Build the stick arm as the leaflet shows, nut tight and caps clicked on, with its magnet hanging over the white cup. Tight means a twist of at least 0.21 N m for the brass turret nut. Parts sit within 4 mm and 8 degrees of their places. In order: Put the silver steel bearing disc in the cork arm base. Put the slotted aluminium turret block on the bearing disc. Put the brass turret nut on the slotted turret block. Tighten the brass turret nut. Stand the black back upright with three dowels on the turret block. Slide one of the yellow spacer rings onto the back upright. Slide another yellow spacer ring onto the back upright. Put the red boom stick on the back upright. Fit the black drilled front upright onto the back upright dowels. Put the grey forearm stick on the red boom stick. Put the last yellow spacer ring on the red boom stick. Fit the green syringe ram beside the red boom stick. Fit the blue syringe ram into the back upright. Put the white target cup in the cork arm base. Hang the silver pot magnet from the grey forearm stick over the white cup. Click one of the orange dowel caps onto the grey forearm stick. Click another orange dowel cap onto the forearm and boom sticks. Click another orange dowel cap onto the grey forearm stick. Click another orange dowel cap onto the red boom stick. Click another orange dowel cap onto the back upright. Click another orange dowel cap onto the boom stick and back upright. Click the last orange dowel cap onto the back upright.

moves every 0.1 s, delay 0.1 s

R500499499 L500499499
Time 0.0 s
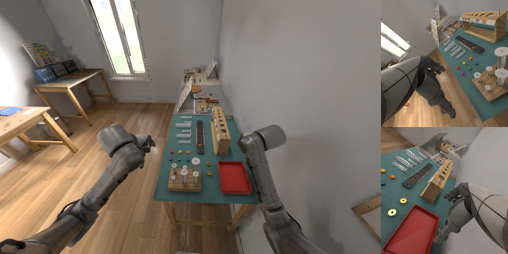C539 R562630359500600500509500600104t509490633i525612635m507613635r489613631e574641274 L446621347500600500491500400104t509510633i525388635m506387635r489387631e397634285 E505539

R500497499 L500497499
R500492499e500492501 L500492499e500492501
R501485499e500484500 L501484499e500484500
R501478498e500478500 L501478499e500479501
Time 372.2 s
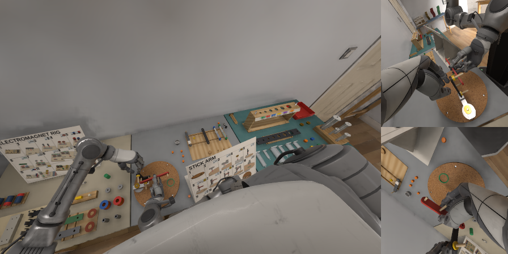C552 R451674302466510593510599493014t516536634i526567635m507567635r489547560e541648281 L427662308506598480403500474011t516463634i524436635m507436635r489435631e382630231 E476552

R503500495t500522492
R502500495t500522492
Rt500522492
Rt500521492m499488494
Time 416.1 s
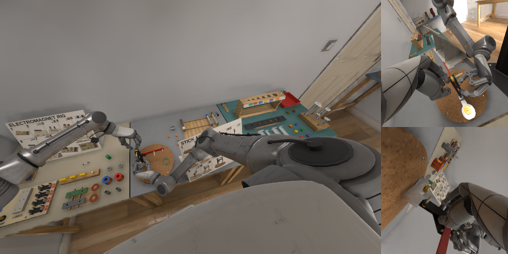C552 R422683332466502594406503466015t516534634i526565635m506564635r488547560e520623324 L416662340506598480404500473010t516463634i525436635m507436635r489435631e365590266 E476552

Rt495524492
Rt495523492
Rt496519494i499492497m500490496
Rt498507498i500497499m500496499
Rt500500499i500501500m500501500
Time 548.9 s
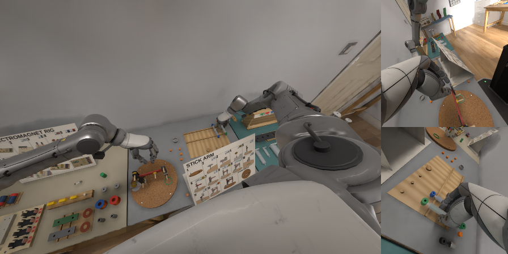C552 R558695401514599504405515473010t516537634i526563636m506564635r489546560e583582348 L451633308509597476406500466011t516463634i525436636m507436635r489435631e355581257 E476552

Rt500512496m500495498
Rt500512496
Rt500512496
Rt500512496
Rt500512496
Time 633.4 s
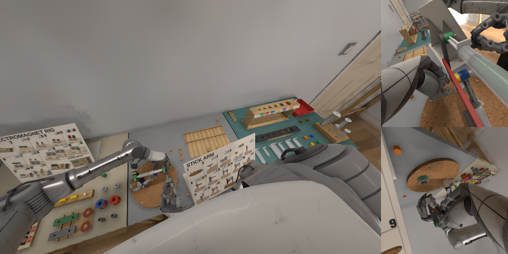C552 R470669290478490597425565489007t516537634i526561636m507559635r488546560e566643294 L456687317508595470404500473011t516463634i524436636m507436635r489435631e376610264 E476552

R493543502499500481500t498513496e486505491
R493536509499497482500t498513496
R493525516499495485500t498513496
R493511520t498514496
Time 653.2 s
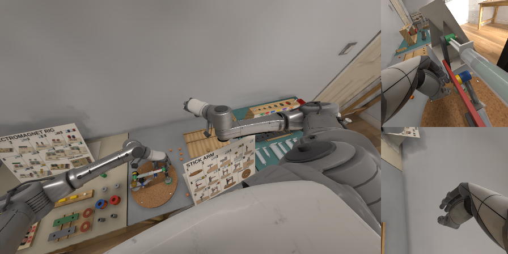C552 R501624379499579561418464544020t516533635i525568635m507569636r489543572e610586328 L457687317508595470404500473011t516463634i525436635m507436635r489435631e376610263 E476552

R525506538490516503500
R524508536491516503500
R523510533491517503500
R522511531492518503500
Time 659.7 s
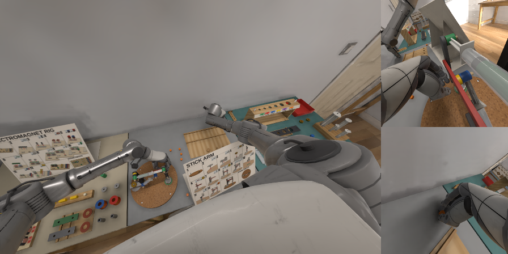C552 R554704427500600500572500570007t517538634i526561635m507561635r489543565e565618332 L457687316508595470404500473011t516463634i525436635m507436635r489435631e376610263 E476552

R502484498t501510497r500501497
hold
hold
Rt501510497r500501499
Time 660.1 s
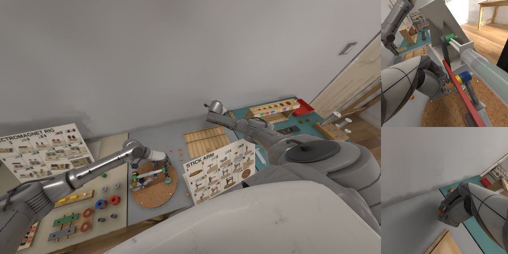C552 R554699428500600500572500570007t517538634i526561635m507561635r489545561e570616332 L457687316508595470404500473011t516463634i525436635m507436635r489435631e376610263 E476552

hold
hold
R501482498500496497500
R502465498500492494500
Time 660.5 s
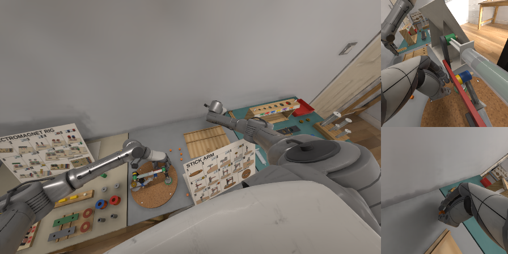C552 R554698427501600500571500570007t517538634i526561635m507561635r489546561e570616332 L457687316508595470404500473011t516463634i525436635m507436635r489435631e376610263 E476552

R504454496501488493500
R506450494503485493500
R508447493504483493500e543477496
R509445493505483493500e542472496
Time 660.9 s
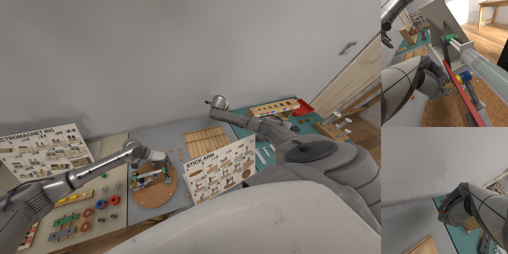C552 R557676426512599506553489584000t518545632i525557634m507558634r489546561e589608330 L457687316508595470404500473011t516463634i525436635m507436635r489435631e376610263 E476552

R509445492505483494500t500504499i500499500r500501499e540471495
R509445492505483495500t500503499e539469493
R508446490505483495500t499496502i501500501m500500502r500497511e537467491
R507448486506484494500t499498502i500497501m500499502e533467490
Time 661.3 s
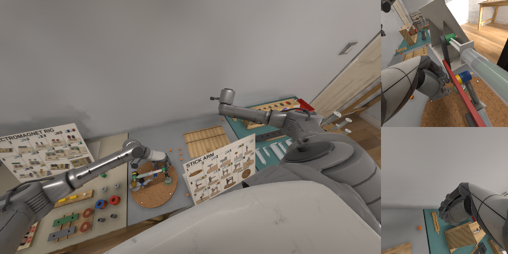C552 R561653423517597518530478593000t518545633i525558635m507557634r489546562e606595326 L457687316508595470404500473011t516463634i525436635m507436635r489435631e376609263 E476552

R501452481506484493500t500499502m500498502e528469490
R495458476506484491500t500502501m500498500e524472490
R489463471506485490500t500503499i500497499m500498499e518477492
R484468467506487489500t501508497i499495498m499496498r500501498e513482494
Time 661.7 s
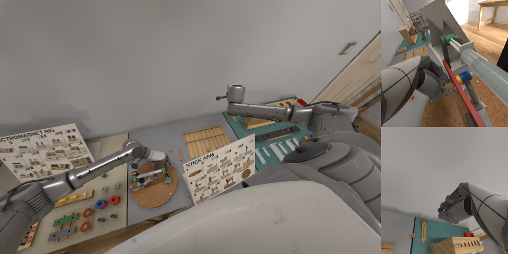C552 R560637416523593530508468594000t517544635i526556636m507555635r489543571e615585323 L456687316508595470404500473011t516463634i525436635m507436635r489435631e376610263 E476552

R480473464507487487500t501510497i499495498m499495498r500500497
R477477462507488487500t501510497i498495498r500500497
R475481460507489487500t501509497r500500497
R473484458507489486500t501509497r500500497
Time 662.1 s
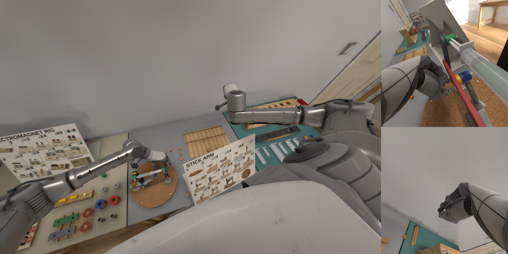C552 R552626402532584544484459590000t518546634i526555635m506553635r489543568e620579320 L456687316508595470404500473011t516463634i525436635m507436635r489435631e376610263 E476552

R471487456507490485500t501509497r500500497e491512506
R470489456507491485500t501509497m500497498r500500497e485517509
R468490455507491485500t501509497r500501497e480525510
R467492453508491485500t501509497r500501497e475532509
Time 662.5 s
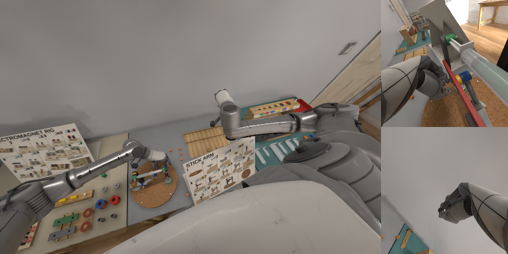C552 R540620384541570558462456581000t518546634i525555636m506553634r489544564e617584322 L456687317508595470404500473011t516463634i525436635m507436635r489435631e376610263 E476552

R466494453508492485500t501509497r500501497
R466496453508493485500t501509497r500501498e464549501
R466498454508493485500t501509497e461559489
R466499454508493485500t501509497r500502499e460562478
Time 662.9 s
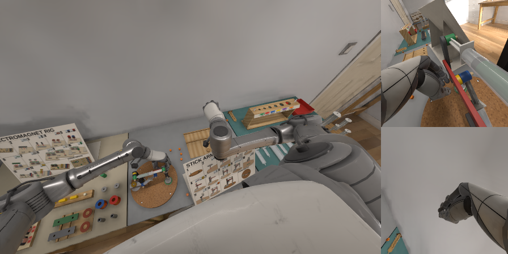C552 R526617366546553571443457570000t518546634i525555636m506553634r489545561e605600324 L457687317508595470404500473011t516463634i525436635m507436635r489435631e376609263 E476552

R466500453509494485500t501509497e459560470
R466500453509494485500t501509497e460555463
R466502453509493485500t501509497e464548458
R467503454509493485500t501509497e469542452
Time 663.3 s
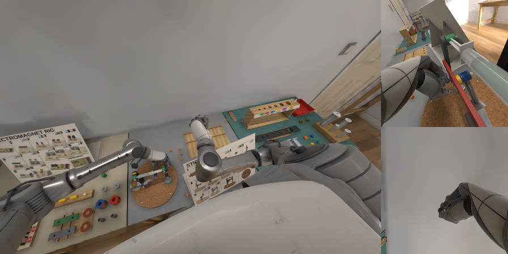C552 R512617347548534581428463559000t518546634i525555636m506553634r489547560e589625312 L457687317508595470404500473011t516463634i525436635m507436635r489435631e376610264 E476552

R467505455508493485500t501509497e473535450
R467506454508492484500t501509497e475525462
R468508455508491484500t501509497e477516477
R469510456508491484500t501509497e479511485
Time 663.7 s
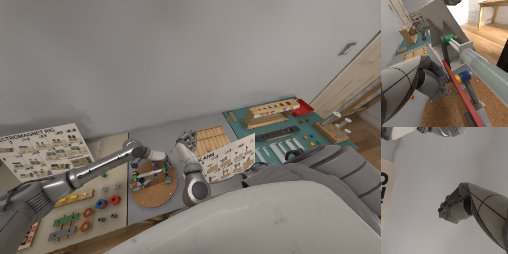C552 R498618329544513589415475546000t518546634i525555636m506553634r489547560e576640293 L457687317508595470404500473011t516463634i525436635m507436635r489435631e376609264 E476552

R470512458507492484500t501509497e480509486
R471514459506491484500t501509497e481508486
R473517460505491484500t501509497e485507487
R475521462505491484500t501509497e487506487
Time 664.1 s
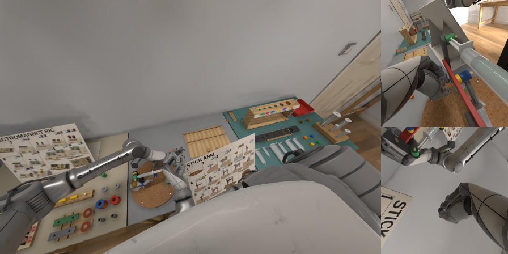C552 R485623311533495594406492533000t518546634i525555636m506553634r489547560e568645286 L457687317508595470404500473011t516463634i525436635m507436635r489435631e377609264 E476552

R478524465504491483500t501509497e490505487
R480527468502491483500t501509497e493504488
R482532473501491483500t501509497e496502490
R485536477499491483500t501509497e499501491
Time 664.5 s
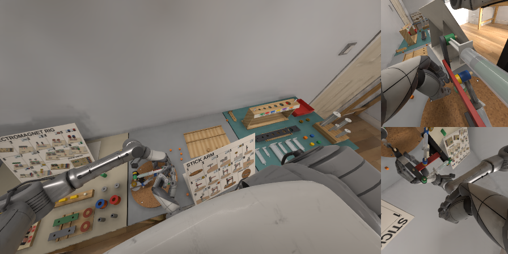C552 R474633298519484597403514521000t518546634i525555636m506553634r489547560e563647280 L457687317508595470404500473011t516463634i525436635m507436635r489435631e377610264 E476552

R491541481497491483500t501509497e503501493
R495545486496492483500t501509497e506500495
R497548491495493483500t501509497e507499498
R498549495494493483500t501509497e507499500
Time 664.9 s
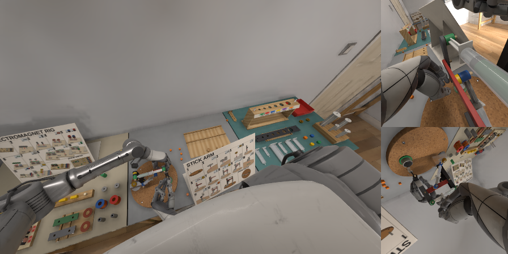C552 R469652291503484599408539509000t518546634i525555636m506553634r489547560e564648277 L457687317508595470404500473011t516463634i525436635m507436635r489435631e377610264 E476552

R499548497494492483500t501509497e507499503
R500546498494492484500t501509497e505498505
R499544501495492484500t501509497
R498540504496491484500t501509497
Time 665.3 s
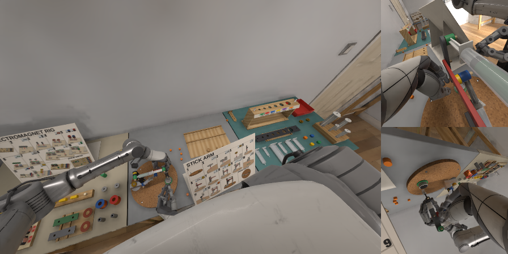C552 R468673290489492599421561496000t518546634i525555636m506553634r489547560e566647277 L457687317508595470404500473011t516463634i525436635m507436635r489435631e377610264 E476552

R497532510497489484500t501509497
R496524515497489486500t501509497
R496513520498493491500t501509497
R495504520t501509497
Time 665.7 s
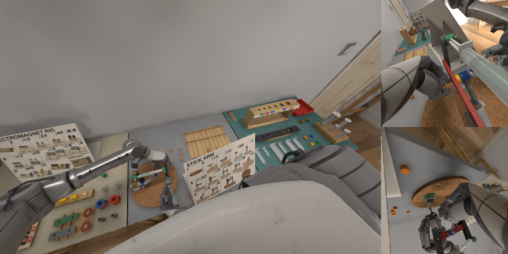C552 R466687296474500596438576483000t518546634i525555636m506553634r489547560e567645284 L457687317508595470404500473011t516463634i525436635m507436635r489435631e377610264 E476552

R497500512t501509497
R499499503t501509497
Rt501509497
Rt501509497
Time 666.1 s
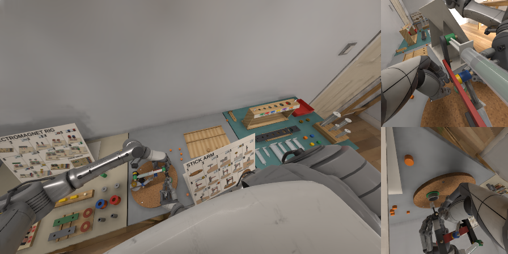C552 R465687299473501596438577482000t518546634i525555636m506553634r489547560e566645286 L457687317508595470404500473011t516463634i525436635m507436635r489435631e377610264 E476552

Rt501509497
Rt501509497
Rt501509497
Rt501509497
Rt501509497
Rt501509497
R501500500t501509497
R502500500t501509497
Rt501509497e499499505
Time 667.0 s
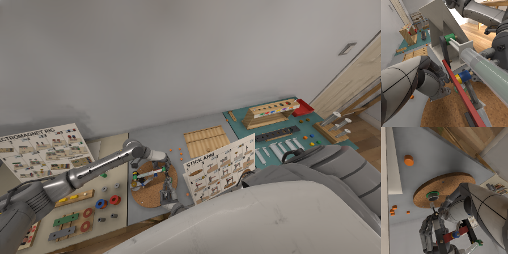C552 R465687299473501596438577482000t518546634i525555636m506553634r489547560e566645286 L457687317508595470404500473011t516463634i525436635m507436635r489435631e377610264 E476552

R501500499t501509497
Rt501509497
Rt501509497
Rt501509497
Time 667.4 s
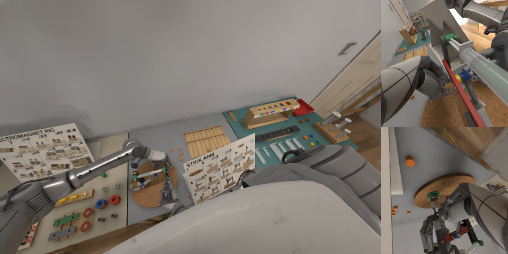C552 R465687299473501596438577482000t518546634i525555636m506553634r489547560e566645287 L457687317508595470404500473011t516463634i525436635m507436635r489435631e377610264 E476552

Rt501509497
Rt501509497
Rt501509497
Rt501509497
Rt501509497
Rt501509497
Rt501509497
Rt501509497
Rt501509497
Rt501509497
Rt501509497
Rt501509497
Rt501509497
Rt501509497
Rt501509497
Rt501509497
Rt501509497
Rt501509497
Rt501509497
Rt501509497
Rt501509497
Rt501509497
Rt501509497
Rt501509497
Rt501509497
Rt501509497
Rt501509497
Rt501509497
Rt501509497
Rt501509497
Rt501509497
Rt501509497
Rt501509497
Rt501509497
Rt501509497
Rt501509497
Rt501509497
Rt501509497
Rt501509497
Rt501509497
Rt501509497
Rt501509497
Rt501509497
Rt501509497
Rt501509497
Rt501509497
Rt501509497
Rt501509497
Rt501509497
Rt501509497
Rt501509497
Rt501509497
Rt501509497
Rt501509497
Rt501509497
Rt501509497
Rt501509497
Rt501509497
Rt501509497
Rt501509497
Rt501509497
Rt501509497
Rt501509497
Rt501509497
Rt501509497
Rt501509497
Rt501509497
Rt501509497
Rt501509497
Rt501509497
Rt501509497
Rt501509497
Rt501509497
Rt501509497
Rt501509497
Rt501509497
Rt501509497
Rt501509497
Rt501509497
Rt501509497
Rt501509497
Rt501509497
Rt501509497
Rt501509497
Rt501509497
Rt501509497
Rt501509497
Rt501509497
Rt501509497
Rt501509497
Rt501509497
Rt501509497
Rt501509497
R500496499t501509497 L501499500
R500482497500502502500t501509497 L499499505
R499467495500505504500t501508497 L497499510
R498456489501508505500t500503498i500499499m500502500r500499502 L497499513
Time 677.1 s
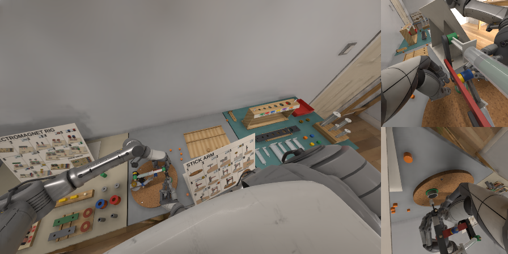C552 R465682299475500597436575483000t518546634i525555636m506553634r489547560e567645287 L456687318508595470404500473011t516463634i525436635m507436635r489435631e377609264 E476552

R497451484503511506500t498493500i501511502m501511501r500497507e487508478 L497499512
R496449480505512507500t498486500i500509499m500513500r500498508e480509474 L498499507
R495449479506513507500t498485501i500513500m500515501e476508471
R499449484505514508500r500499505e475506472
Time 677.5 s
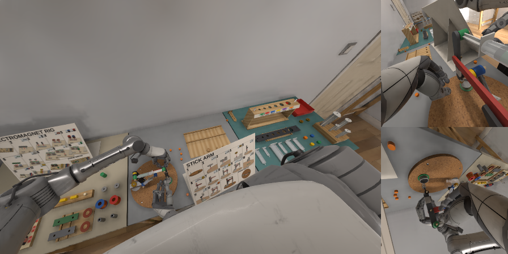C552 R464661292490495599429570496010t516537634i526563636m507564635r489544567e562647278 L455687323508595470404500473011t516463634i525436635m507436635r489435631e379609267 E476552

R504450493504515509500
R512455510501514510500t500499500m500501500
R519462526499514511500
R524471538497513511500 L501500500
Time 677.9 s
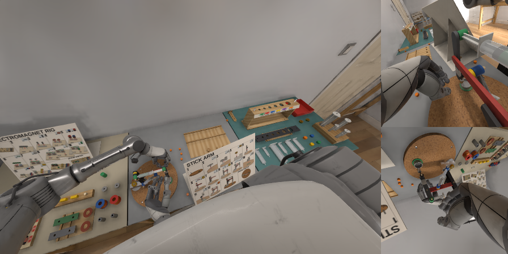C552 R468641294511493599421560513024t515531634i526570636m507571635r489543571e555649270 L455687323508595470404500473011t516463634i525436635m507436635r489435631e379609268 E476552

R526478543496511510500e511497518
R527482544495509509500e515496522
R527485545495508509500e517495521
R527488546494508509500e520494521
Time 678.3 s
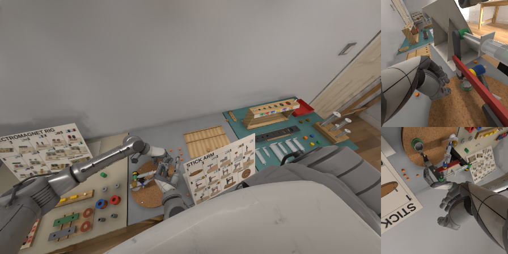C552 R479633312526503597416549521024t515531634i526571636m507571635r489543571e559648275 L455687323508595470404500473011t516463634i525436635m507436635r489435631e379609267 E476552

R527490546494507509500e521493521
R527491547494506509500e522491521
R526493547494506508500e522490521
R527494548494506508500e523488522
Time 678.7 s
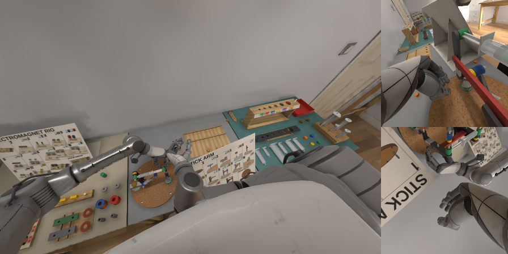C552 R492629334535518592412540526024t515531634i526571636m507571635r489543571e571644286 L455687323508595470404500473011t516463634i525436635m507436635r489435631e379609267 E476552

R527494548493506509500e524487521
R528494547493505509500
R528495547494505508500
R528496547494505508500
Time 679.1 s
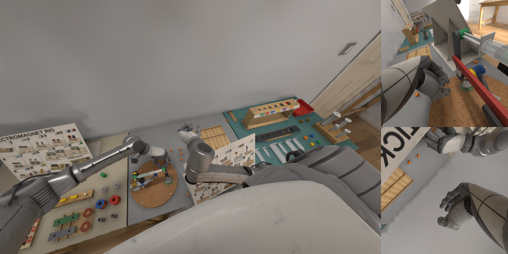C552 R504628354539531586410531530024t515531634i526571636m507571635r489543571e581638293 L455687323508595470404500473011t516463634i525436635m507436635r489435631e379609267 E476552

R529497547494506509500
R530498546494506509500
R531498545494505509500 L500499499
R532499545494505509500
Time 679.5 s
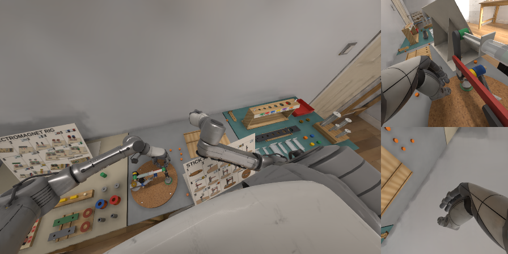C552 R516628374542544579409523535024t515531634i526571636m507571635r489543571e591632298 L455687323508595470404500473011t516463634i525436635m507436635r489435631e379609267 E476552

R533502544494506509500
R535505542494506509500
R537507540494505509500
R540512535495505509500
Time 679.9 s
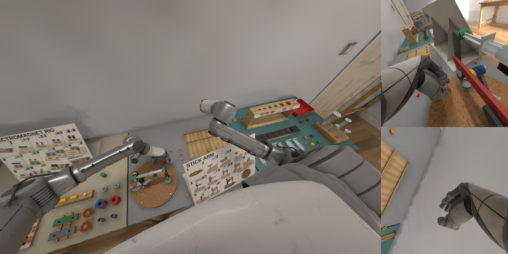C552 R529630390542555572410516540024t515531634i526571636m507571635r489543571e597627301 L455687323508595470404500473011t516463634i525436635m507436635r489435631e378609267 E476552

R542517529496506508500
R543523522497506508500
R543526516498505508500
R541526512498506509500
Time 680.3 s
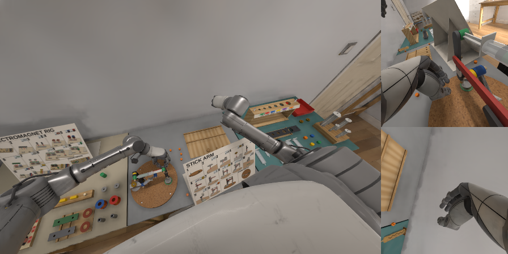C552 R547639401540565565412508546024t515531634i526571636m507571635r489543571e605622297 L455687322508595470404500473011t516463634i525436635m507436635r489435631e378609267 E476552

R536522509497508509500
R521513505498506506500
hold
hold
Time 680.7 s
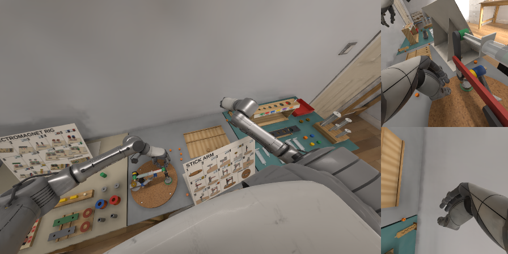C552 R558647405538571560416500553024t515531634i526571636m507571635r489543571e608622291 L455687323508595470404500473011t516463634i525436635m507436635r489435631e378609267 E476552

hold
R500499498
hold
hold
